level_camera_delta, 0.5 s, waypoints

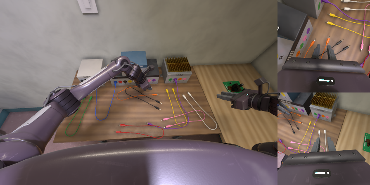R 434 488 286, -34 70 63, 88 0 47, 24. L 70 594 413, 47 87 17, 36 0 -93, 24. Base. Camera 1475, 0 85 53, 100 0 0

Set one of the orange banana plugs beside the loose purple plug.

R500500500 L537540495500533500500 B500500500
